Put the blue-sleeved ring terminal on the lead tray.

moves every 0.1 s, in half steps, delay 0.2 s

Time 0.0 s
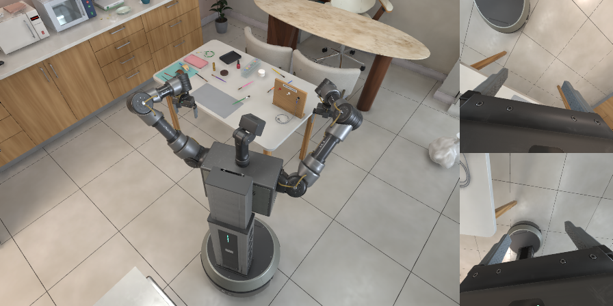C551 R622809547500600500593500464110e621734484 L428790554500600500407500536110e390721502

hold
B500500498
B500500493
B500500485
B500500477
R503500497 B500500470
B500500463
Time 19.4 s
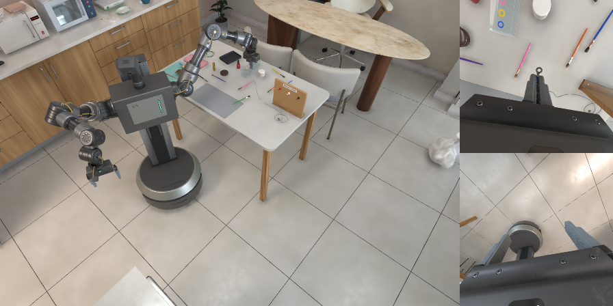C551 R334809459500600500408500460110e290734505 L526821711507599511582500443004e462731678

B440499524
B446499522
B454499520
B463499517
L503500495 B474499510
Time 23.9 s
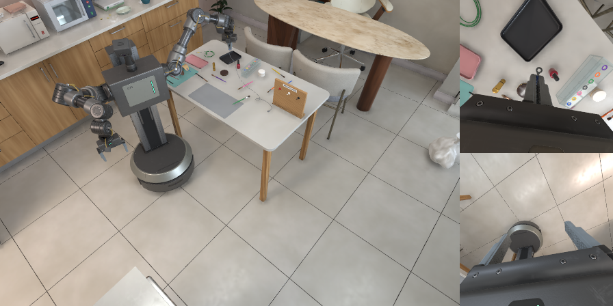C551 R334809498500600500415500448110e285734538 L489828782503600508595499469004e434740741

L477560563494466501500
L479564562498468502500
L480566558500468502500
L483566551500468500500
L488552538502476500500
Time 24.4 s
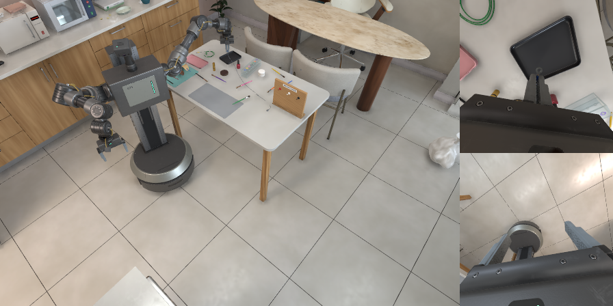C551 R334809498500600500415500448110e285734538 L482845801500600500600500503004e437758751

L491534525502486500500
L495516513502492500500
hold
hold
hold
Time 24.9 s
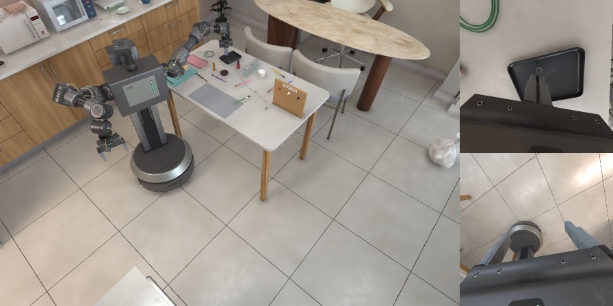C551 R334809498500600500415500448110e285734538 L480857809500600500598500521004e439770755

hold
hold
hold
hold
hold
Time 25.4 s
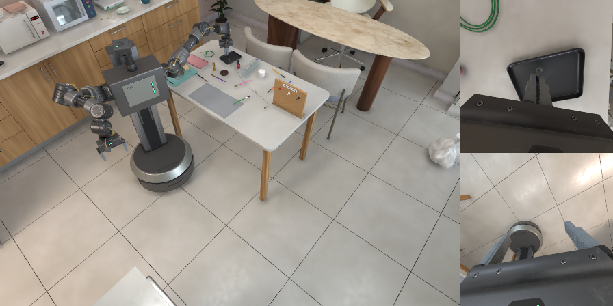C551 R334809498500600500415500448110e285734538 L480857809500600500598500522004e439770755

hold
hold
hold
hold
hold
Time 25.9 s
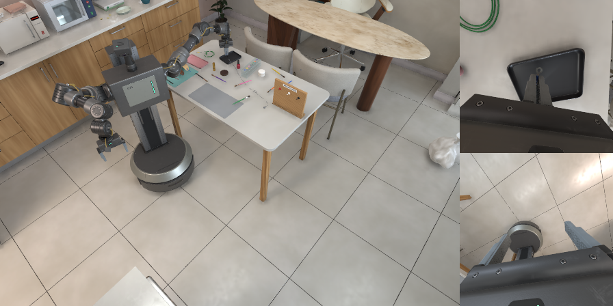C551 R334809498500600500415500448110e285734538 L480857809500600500598500522004e439770756

hold
hold
hold
hold
hold
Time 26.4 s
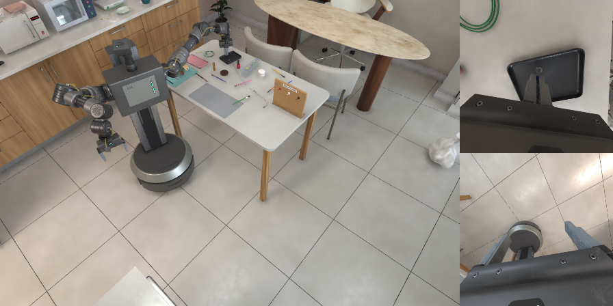C551 R334809498500600500415500448110e285734538 L480857809500600500598500522004e439770756

hold
hold
hold
hold
hold
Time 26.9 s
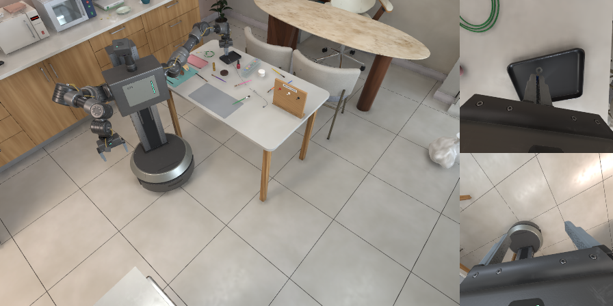C551 R334809498500600500415500448110e285734538 L480857809500600500598500522004e439770756

hold
hold
hold
hold
hold
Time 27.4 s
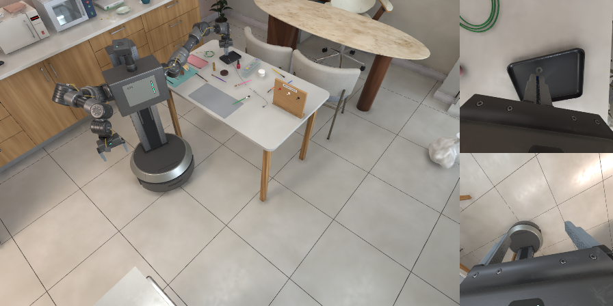C551 R334809498500600500415500448110e285734538 L480857809500600500598500522004e439770756

hold
hold
L500504500
L500512500
L500524500
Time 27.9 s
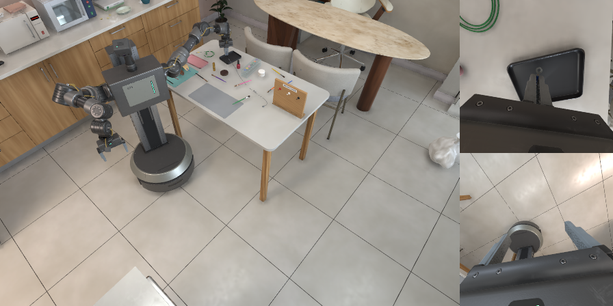C551 R334809498500600500415500448110e285734538 L480857809500600500598500522004e439770756

L500532500
L498528500
L500520500
hold
hold
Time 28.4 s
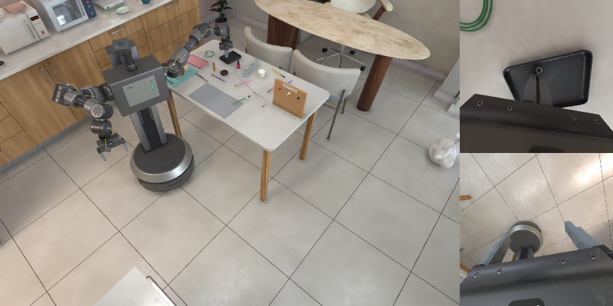C551 R334809498500600500415500448110e285734538 L480863809500600500598500522004e439774756

L498500500
hold
hold
L500498500500500500518
hold
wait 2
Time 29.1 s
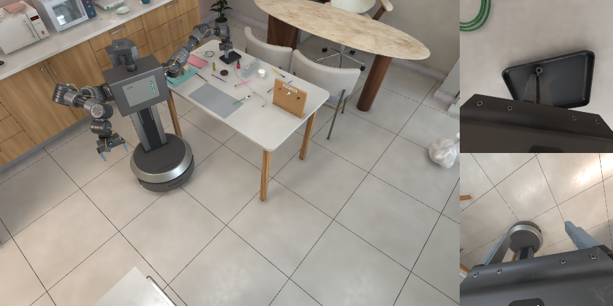C551 R334809498500600500415500448110e285734538 L480864809500600500598500522004e439774757

hold
hold
hold
hold
L500496500500500500503
L500484500
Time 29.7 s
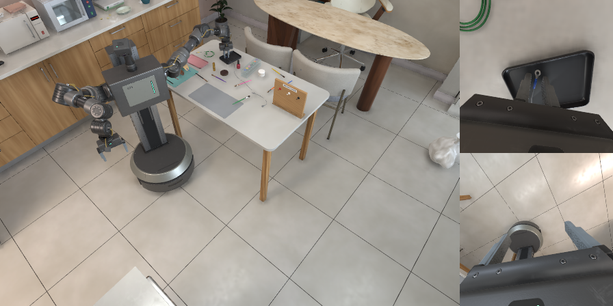C551 R334809498500600500415500448110e285734538 L480863809500600500598500522022e439774757

L500464500500500500509
L500438500
L498416500500500500508
L498408500
L500414498500500500503
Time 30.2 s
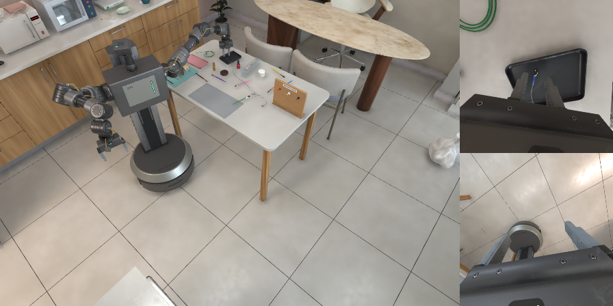C551 R334809498500600500415500448110e285734538 L480859809500600500598500522034e439770755

L500438500
L500462500
L500486500498500500500
hold
hold
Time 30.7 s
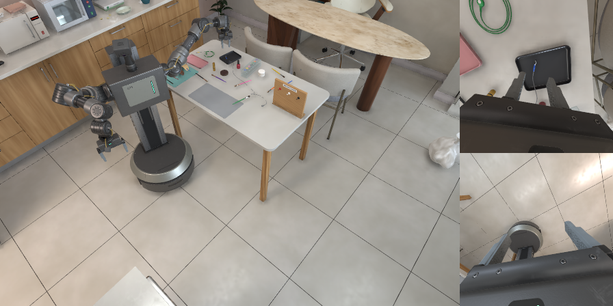C551 R334809498500600500415500448110e285734538 L479839809500600501598500522045e439761752

hold
hold
hold
hold
hold
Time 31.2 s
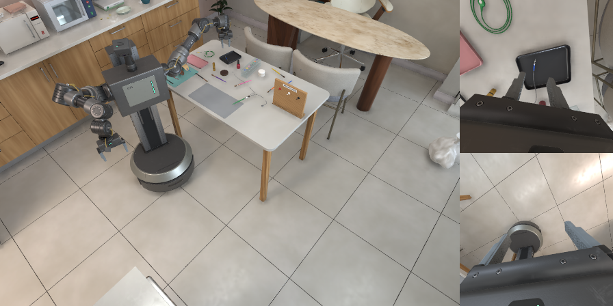C551 R334809498500600500415500448110e285734538 L480839809500600500598500522045e439761751

hold
hold
hold
hold
hold
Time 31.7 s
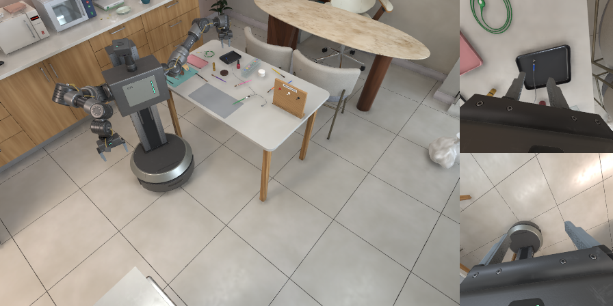C551 R334809498500600500415500448110e285734538 L480839809500600500598500522045e439761751

hold
hold
hold
hold
hold
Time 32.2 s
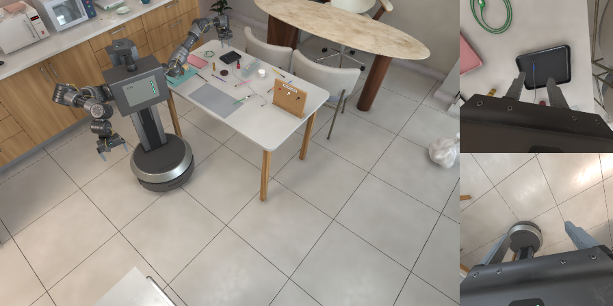C551 R334809498500600500415500448110e285734538 L480839809500600500598500522045e439761751

hold
hold
hold
hold
hold
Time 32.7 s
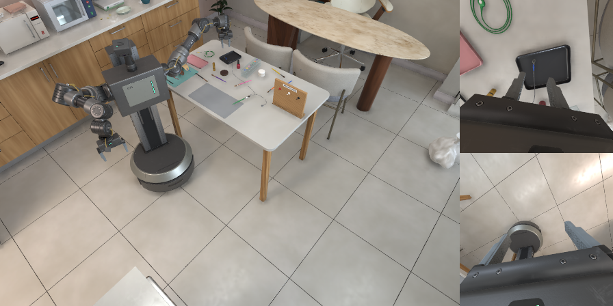C551 R334809498500600500415500448110e285734538 L480839809500600500598500522045e439761751

hold
hold
hold
hold
hold
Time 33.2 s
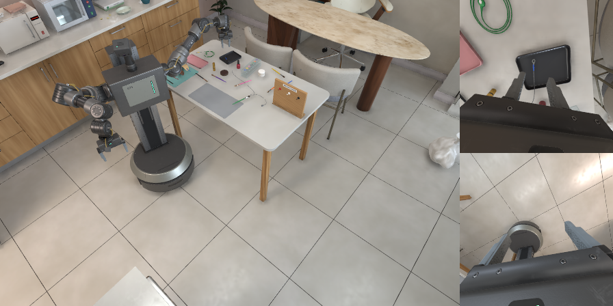C551 R334809498500600500415500448110e285734538 L480839809500600500598500522045e439761751

hold
hold
hold
hold
hold
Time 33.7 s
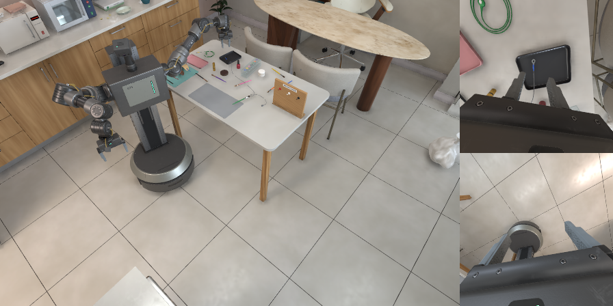C551 R334809498500600500415500448110e285734538 L480839809500600500598500522045e439761751

hold
hold
hold
hold
hold
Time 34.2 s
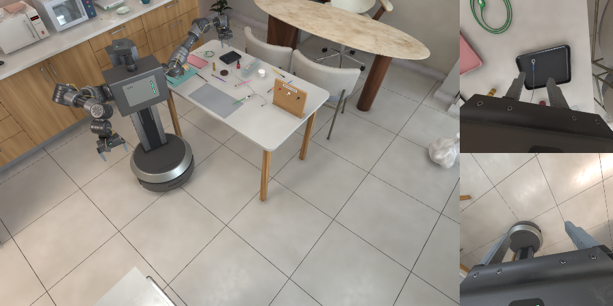C551 R334809498500600500415500448110e285734538 L480839809500600500598500522045e439761751

hold
hold
hold
hold
hold
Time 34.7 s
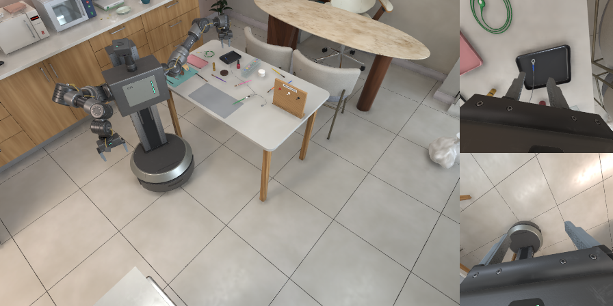C551 R334809498500600500415500448110e285734538 L480839809500600500598500522045e439761751

hold
hold
hold
hold
hold
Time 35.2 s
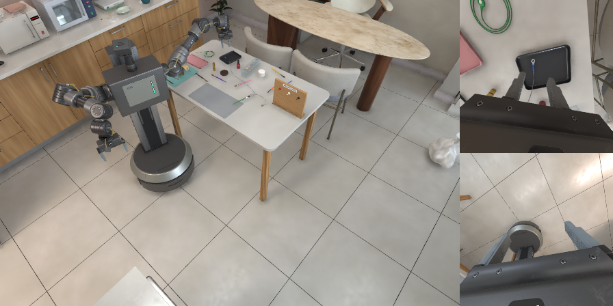C551 R334809498500600500415500448110e285734538 L480839809500600500598500522045e439761751

hold
hold
hold
hold
hold
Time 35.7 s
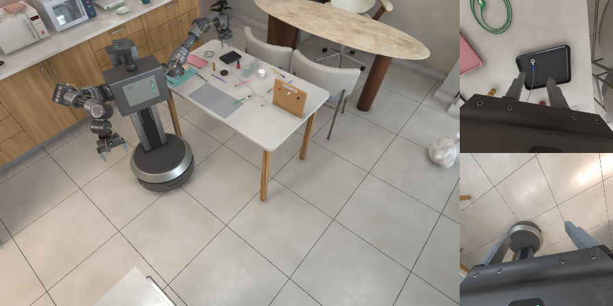C551 R334809498500600500415500448110e285734538 L480839809500600500598500522045e439761751

hold
hold
hold
hold
hold
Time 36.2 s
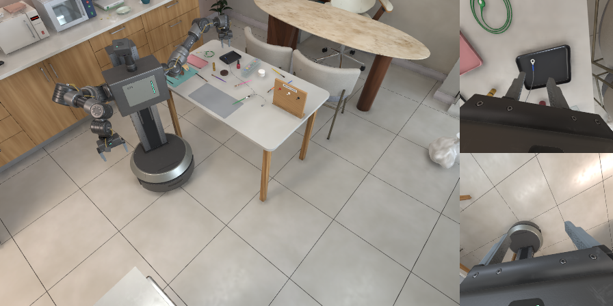C551 R334809498500600500415500448110e285734538 L480839809500600500598500522045e439761751

hold
hold
hold
hold
hold
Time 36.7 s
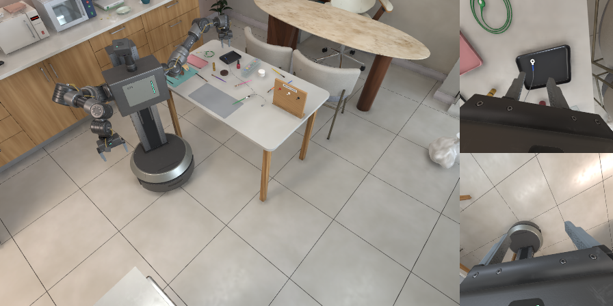C551 R334809498500600500415500448110e285734538 L480839809500600500598500522045e439761751

hold
hold
hold
hold
hold
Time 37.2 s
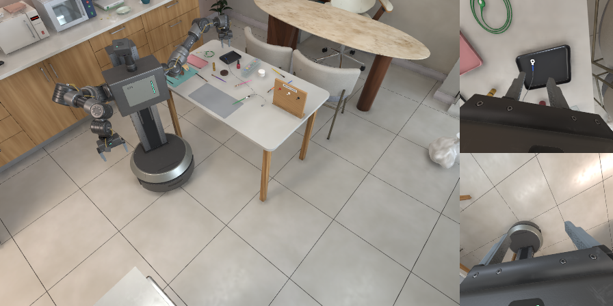C551 R334809498500600500415500448110e285734538 L480839809500600500598500522045e439761751

hold
hold
hold
hold
hold
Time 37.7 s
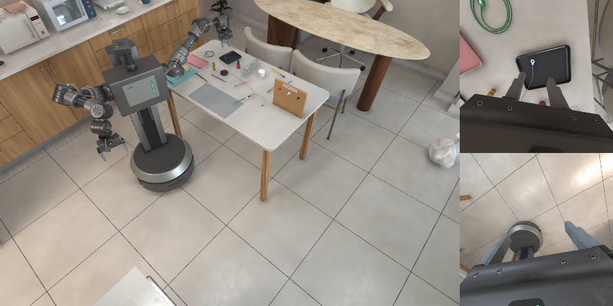C551 R334809498500600500415500448110e285734538 L480839809500600500598500522045e439761751

hold
hold
hold
hold
hold
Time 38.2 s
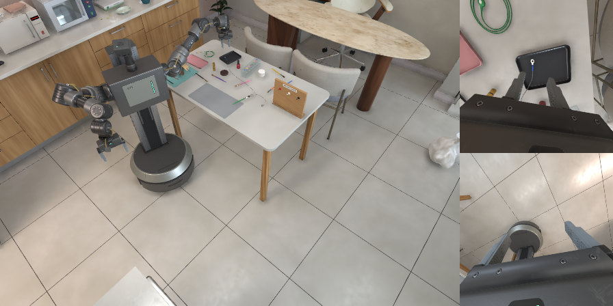C551 R334809498500600500415500448110e285734538 L480839809500600500598500522045e439761751

hold
hold
hold
hold
hold
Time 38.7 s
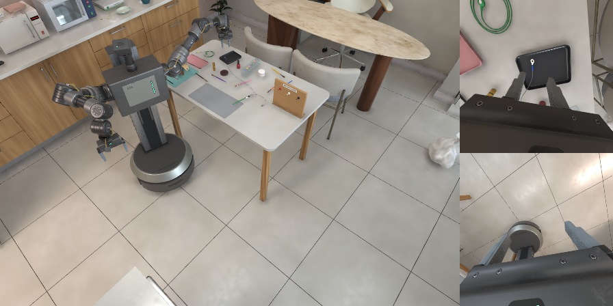C551 R334809498500600500415500448110e285734538 L480839809500600500598500522045e439761751

hold
hold
hold
hold
hold
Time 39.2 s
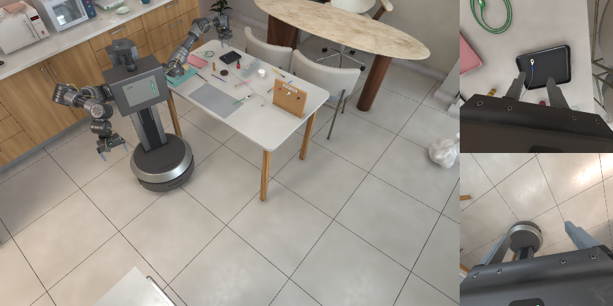C551 R334809498500600500415500448110e285734538 L480839809500600500598500522045e439761751

hold
hold
hold
hold
hold
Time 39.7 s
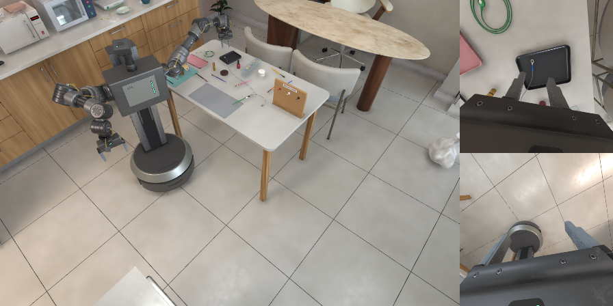C551 R334809498500600500415500448110e285734538 L480839809500600500598500522045e439761751

hold
hold
hold
hold
hold
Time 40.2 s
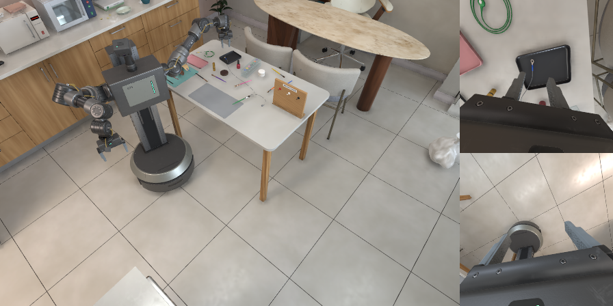C551 R334809498500600500415500448110e285734538 L480839809500600500598500522045e439761751

hold
hold
hold
hold
hold
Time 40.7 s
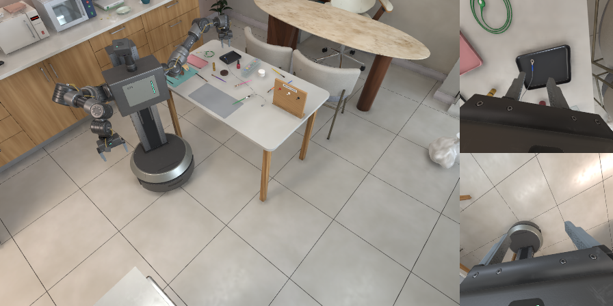C551 R334809498500600500415500448110e285734538 L480839809500600500598500522045e439761751

done
